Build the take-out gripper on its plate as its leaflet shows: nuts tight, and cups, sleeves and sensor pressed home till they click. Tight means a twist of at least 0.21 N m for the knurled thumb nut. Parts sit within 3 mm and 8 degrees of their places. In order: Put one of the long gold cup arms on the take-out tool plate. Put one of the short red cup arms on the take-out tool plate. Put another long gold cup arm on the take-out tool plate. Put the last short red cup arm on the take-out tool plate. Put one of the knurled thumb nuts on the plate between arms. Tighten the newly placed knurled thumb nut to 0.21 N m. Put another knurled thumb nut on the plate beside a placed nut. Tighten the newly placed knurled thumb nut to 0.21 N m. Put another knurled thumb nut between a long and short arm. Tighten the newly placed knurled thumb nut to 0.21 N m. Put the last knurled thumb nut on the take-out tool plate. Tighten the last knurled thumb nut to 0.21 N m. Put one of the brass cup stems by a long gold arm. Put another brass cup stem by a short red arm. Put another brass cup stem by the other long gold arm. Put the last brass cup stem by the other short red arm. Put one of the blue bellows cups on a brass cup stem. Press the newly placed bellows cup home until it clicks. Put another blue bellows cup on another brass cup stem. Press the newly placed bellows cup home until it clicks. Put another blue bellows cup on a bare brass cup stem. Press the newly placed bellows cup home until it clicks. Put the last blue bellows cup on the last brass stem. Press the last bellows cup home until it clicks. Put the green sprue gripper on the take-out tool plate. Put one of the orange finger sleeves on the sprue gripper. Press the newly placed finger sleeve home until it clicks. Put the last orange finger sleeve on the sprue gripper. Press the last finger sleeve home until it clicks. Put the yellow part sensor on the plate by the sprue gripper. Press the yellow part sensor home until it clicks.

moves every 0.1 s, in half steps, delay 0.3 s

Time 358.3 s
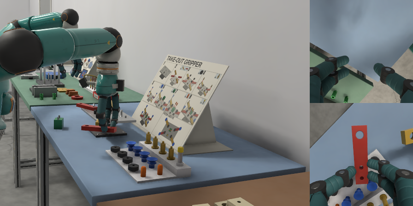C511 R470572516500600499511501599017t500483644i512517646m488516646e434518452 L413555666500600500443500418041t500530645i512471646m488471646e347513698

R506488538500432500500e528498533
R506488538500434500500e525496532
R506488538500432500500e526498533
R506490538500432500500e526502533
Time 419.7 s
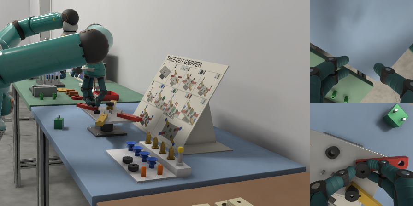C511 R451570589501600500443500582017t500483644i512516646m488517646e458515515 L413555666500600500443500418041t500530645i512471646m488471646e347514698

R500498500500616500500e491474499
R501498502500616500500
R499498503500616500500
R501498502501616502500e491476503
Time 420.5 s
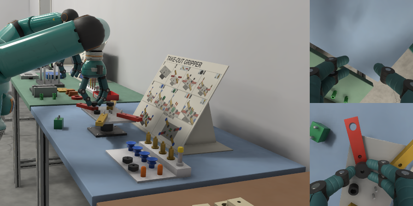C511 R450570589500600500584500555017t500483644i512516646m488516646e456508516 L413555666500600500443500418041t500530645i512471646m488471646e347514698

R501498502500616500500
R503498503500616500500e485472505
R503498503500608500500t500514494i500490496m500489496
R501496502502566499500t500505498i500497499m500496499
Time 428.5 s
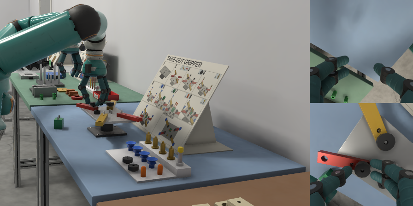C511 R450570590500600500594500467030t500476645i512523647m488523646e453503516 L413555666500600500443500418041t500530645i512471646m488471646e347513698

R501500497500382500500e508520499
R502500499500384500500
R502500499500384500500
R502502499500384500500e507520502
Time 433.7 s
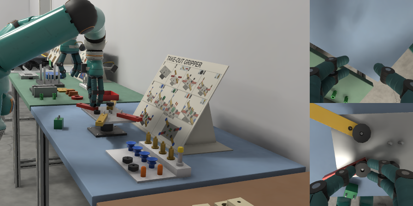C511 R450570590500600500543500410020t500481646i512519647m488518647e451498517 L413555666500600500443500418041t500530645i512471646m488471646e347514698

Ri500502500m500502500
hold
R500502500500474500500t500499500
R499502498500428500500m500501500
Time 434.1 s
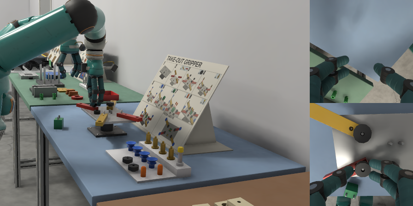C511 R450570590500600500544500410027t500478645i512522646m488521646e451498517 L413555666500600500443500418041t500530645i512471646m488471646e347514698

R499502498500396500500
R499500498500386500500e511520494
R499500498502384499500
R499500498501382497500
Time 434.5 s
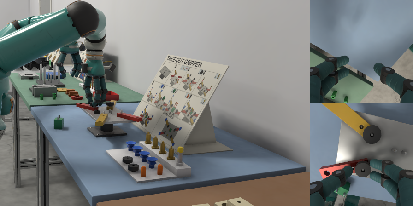C511 R450570590500600500572500430029t500477645i512522646m488522646e452500517 L413555666500600500443500418041t500530645i512471646m488471646e347514698

R499502496499384498500e511524496
R499500498500384500500
R502500499500384500500e508520499
R502502499500384500500
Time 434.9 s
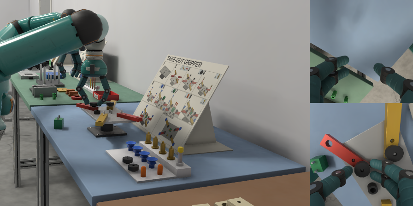C511 R450570590500600500600500509029t500477645i512522646m488522646e454505516 L413555666500600500443500418041t500530645i512471646m488471646e347514698

R501500497499384498500
R502500499499382498500e506518500
R502500499500382500500
R502500499500384500500
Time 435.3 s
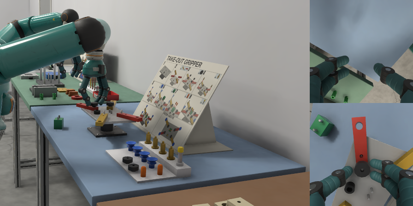C511 R450570589500600500559500581029t500477645i512522646m488522646e456510515 L413555666500600500443500418041t500530645i512471646m488471646e347514698

R502500499500384500500e506520500
R503500501500384500500
R501500502501384497500e503512503
R501500502501384497500
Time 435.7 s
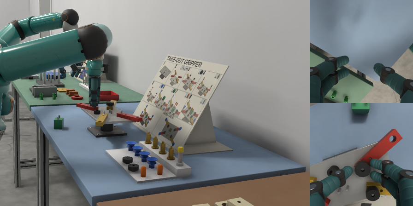C511 R451570589500600500477500597029t500477645i512522646m488522646e458515515 L413555666500600500443500418041t500530645i512471646m488471646e347514698

R501500502500382500500
R501502502500382500500e504516505
R501500502500384500500
R501500502501384497500
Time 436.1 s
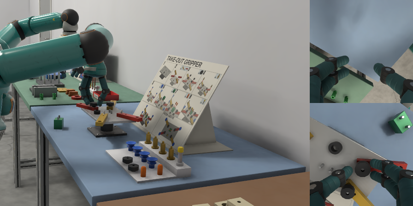C511 R451570589500600500411500546029t500477645i512522646m488522646e459518516 L413555666500600500443500418041t500530645i512471646m488471646e347514698

R499502503501384497500
R498500501500382500500e503512501
R498500501500384500500t500507500i500492500m500493500
R498500501499384498500t500502500i500499500m500499500
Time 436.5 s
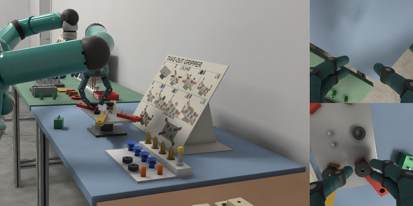C511 R451570590500600500407500463029t500477645i512522646m488522646e460522517 L413555666500600500443500418041t500530645i512471646m488471646e347513698

R498500501499410498500t500508498i500494499m500494499
R500500500500460500500t500499500i500500501m500496500
R500500500500518500500m500497501e499490496
R502500499500574500500t500504499i500497499m500498500
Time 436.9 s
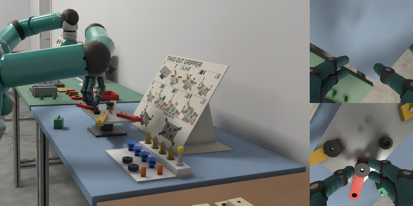C511 R451570590500600500466500406023t500480645i512520647m488519646e460525518 L413555666500600500443500418041t500530645i512471646m488471646e347514698

R502500499500606500500t500513496i500490496m500492497
R502500499501616502500t500521492i500485494m500486494e498486494
R501498497501616502500t500520491i500485494m500486494
R501498497500616500500t500520491i500484494m500485494
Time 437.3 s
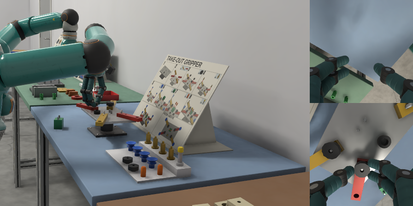C511 R451570590500600500435500424020t500481645i512518646m488517647e460524518 L413555666500600500443500418041t500530645i512471646m488471646e347514698

R499498498498618501500i500483494m500484494e496482499
R499498498498618501500
R499498498500616500500
R499498498500616500500e495478491
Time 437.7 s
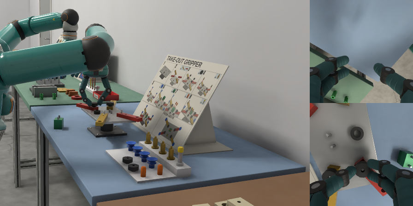C511 R451570590500600500400500500018t500483645i512518646m488517646e460521517 L413555666500600500443500418041t500530645i512471646m488471646e347514698

R499498498501618502500
R497498499501618502500
R497498499500618500500
R498498501500616500500e492476503
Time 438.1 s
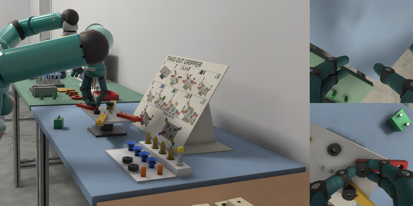C511 R451570589500600500435500576018t500483645i512518646m488517646e459517516 L413555666500600500443500418041t500530645i512471646m488471646e347514698

R498498501500616500500
R498498501501616502500
R498498501501618502500e492476501
R499498503500618500500
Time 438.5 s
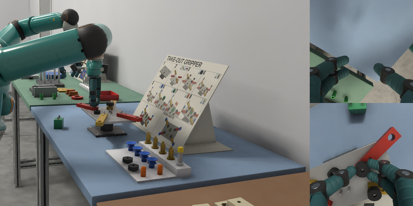C511 R450570589500600500515500599017t500483645i512517646m488516646e457513515 L413555666500600500443500418041t500530645i512471646m488471646e347514698

R499498503500616500500
R499498503501616502500e490476501
R501498502501616502500
R501498502500618500500
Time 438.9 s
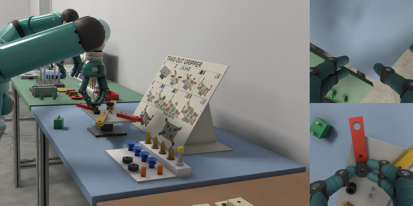C511 R450570589500600500579500562017t500483645i512517646m488516646e456509515 L413555666500600500443500418041t500530645i512471646m488471646e347513698

R501498502500618500500e489476504
R501498502501616502500
R501496502501616502500
R501496502500616500500e485472507
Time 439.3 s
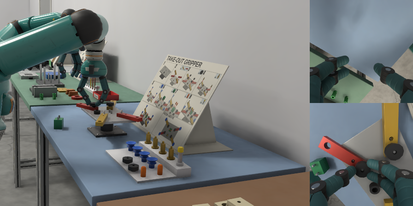C511 R450570590500600500598500481017t500483645i512517646m488516646e454505516 L413555666500600500443500418041t500530645i512471646m488471646e347514698

R501498502500588500500t500510496i500492497m500492497
R501496502500540500500t500499500i500499500m500499500
Rt500498500i500501500m500501500
Rt500498500i500502500m500502500
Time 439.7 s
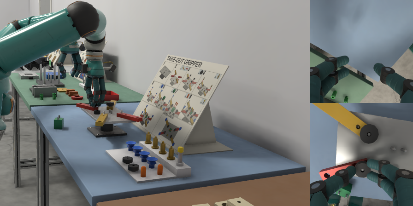C511 R450570590500600500547500412018t500483645i512518647m488517646e451499517 L413555666500600500443500418041t500530645i512471646m488471646e347514698

Rt500497500i500503500m500503500
hold
Rt500499500i500502499m500502499
R499500498500474500500
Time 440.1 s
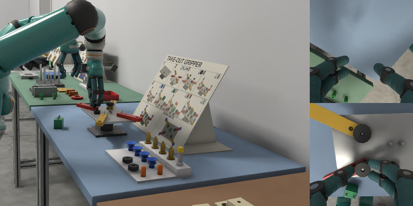C511 R450570590500600500544500410023t500480645i512520647m488519647e451499517 L413555666500600500443500418041t500530645i512471646m488471646e347514698

R499502498500428500500e508514497
R499504498500394500500t500499500i500501500m500501500
R499502496500384500500t500498500
R499500498500384500500m500501501e511524496
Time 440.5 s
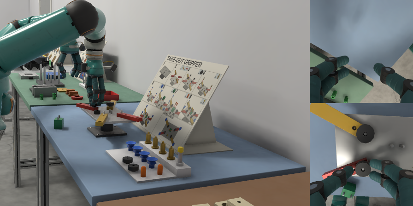C511 R450570590500600500556500417027t500478645i512522646m488521646e451499517 L413555666500600500443500418041t500530645i512471646m488471646e347514698

R499500498500384500500
R499500498499382498500
R501500497500382500500e509520495
R501500497500384500500
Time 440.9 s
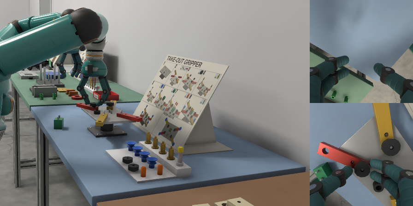C511 R450570590500600500599500487029t500477645i512523646m488522646e454504516 L413555666500600500443500418041t500530645i512471646m488471646e347514698

R501500497500384500500
R500500500500382500500e508522499
R502500499502384499500
R502500499502384499500e506518500
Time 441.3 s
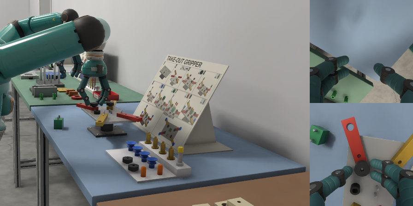C511 R450570589500600500574500567030t500476645i512523646m488523647e456509515 L413555666500600500443500418041t500530645i512471646m488471646e347514698

R502502499499384498500
R503500501499382498500
R503500501500382500500e505518503
R503500501502384499500
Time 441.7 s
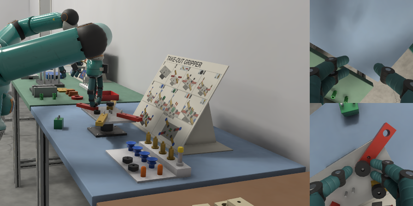C511 R451570589500600500498500600030t500476645i512523646m488523647e458514515 L413555666500600500443500418041t500530645i512471646m488471646e347514698

R501500502502384499500e504516505
R499502503500382500500
R501500502499382498500e502510506
R501500502501384497500
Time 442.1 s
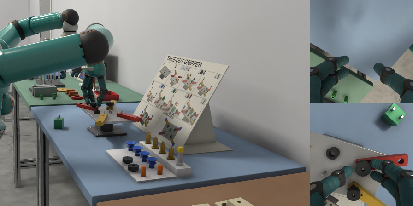C511 R451570589500600500423499563030t500476645i512523646m488523647e459518516 L413555666500600500443500418041t500530645i512471646m488471646e347514698

R500500500502384499500
R498502501500382500500
R499500503500384500500e502512506
R499500503500384500500t500507501i500492501m500495500
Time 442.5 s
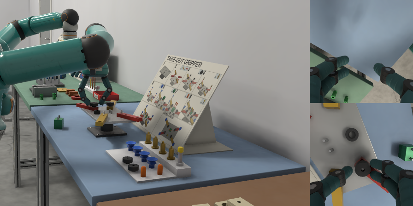C511 R451570590500600500402500482030t500476645i512523646m488523647e460521517 L413555666500600500443500418041t500530645i512471646m488471646e347514698

R498500501501382497500t500510501i500490501
R498500501502410499500t500504500i500495500m500494500e501506497
Rt500500499m500494499
R502500499500520500500t500504499i500496499m500499500
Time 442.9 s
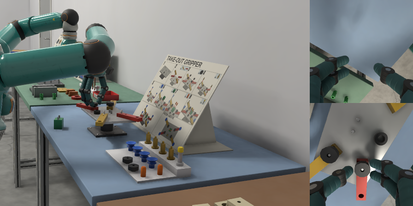C511 R451570590499600500449499414025t500479646i512520647m488521647e460525518 L413555666500600500443500418041t500530645i512471646m488471646e347514698

R502500499500572500500t500513496i500490497m500495498
R502500499498604501500t500521493i500485495m500489496
R501500497498614501500t500525489i500481493m500483493e497484499
R499500498500616500500t500522490i500483493m500484493
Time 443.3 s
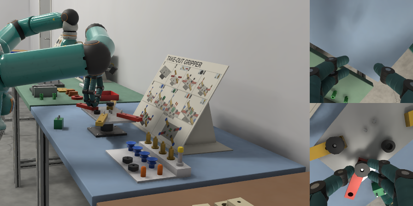C511 R451570590500600500462500407021t500480646i512518647m488518647e460525518 L413555666500600500443500418041t500530645i512471646m488471646e347514698

R499500498500616500500t500522490i500482493m500483493
R499500498500616500500t500521490i500483493e496484495
R499500498498616501500
R500498500499616503500m500484494
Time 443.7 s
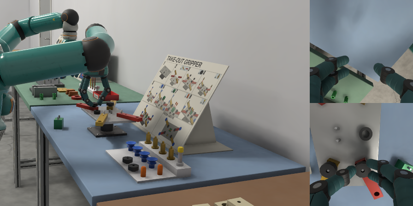C511 R451570590500600500406500466018t500483646i512516647m488518647e460523517 L413555666500600500443500418041t500530645i512471646m488471646e347514698

R500498500501614502500e496480493
R500498500500614500500
R500498500500616500500
R500498500500616500500e495482497
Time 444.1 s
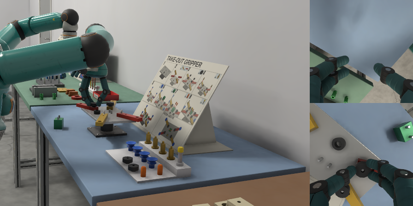C511 R451570589499600500412500548018t500483646i512516647m488518647e459520516 L413555666500600500443500418041t500530645i512471646m488471646e347514698

R500498500500616500500
R501498502500616500500e492474501
R501498502500616500500
R501498502500616500500
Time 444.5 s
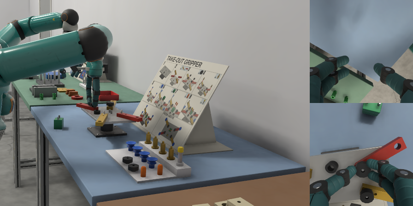C511 R450570589500600500488500599018t500483646i512516647m488518647e458515515 L413555666500600500443500418041t500530645i512471646m488471646e347514698

R501498502500616500500m500483493
R501498502500616500500e491476499
R501498502500616500500
R503498501500616500500
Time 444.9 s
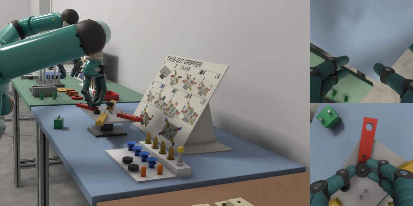C511 R450570589500600500559500581018t500483646i512516647m488518647e457512515 L413555666500600500443500418041t500530645i512471646m488471646e347514698

R503498501501616502500e489474504
R502498499501604502500t500520491i500485494m500484494
R500498500500586500500t500522490i500484494m500482493
R500498500500558500500
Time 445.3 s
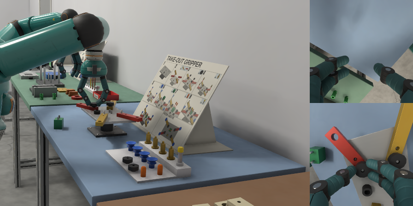C511 R450570590500600500600500509017t500483646i512516647m488518647e455507516 L413555666500600500443500418041t500530645i512471646m488471646e347514698

R500498500500528500500
R499498498t500521490i500486494
hold
hold
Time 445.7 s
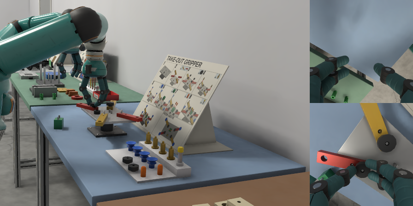C511 R450570590500600500590500456017t500483646i512514647m488518647e454503516 L413555666500600500443500418041t500530645i512471646m488471646e347514698

R499498498498520501500
R499498498498540501500
R499498498500550500500e492484501
R499498498500548500500
R499498498500530500500
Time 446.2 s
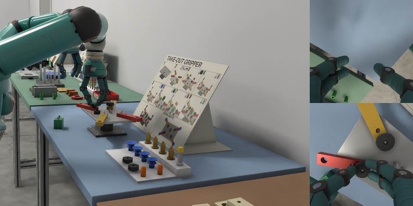C511 R450570590500600500587500451017t500483646i512514647m488518647e453503516 L413555666500600500443500418041t500530645i512471646m488471646e347514698

R499498498500512500500
hold
hold
R497496499500498500500t500511496i500493498m500490497
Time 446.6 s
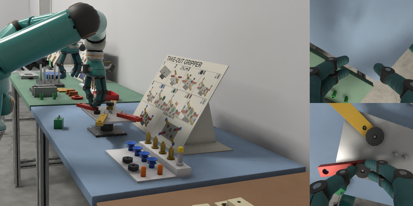C511 R451570590500600500569500428016t500483645i512514646m488518647e452501517 L413555666500600500443500418041t500530645i512471646m488471646e347514698

R497494499500496500500t500499500i500500501m500499500
R497494499500494500500t500498500i500501500m500501500
R499492496500492500500t500497500i500503500m500502500
R500480494t500497500i500504499m500503500
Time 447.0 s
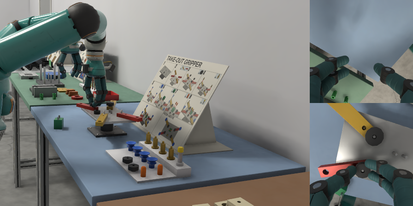C511 R451570590500600500569500428017t500483646i512514647m488519647e452501517 L413555666500600500443500418041t500530645i512471646m488471646e347514698

R502470487500496500500t500501499i500499499m500499499
R512474466500484500500t500493500i500509500m500507500
R522486446500466500500t500492500i500510500
R529496431500450500500t500492500i500510500
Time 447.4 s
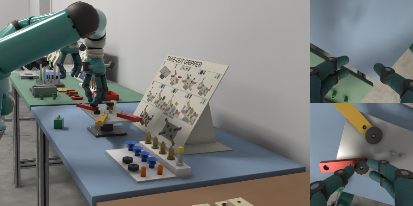C511 R451567589500600500572500431024t500479646i512518647m488522647e452500516 L413555666500600500443500418041t500530645i512471646m488471646e347514698

R531500424500440500500m500503500e502514430
R530502427498436501500e499514433
R526504432497434499500e498518437
R525506437499432498500e497520440
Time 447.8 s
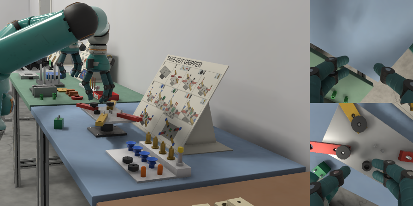C511 R455564577500600501588501453038t500472646i512526647m488527647e453501505 L413555666500600500443500418041t500530645i512471646m488471646e347514698

R526506439500432500500e493520443
R524504441500434500500e492518450
R523506444500434500500
R521506444500434500500
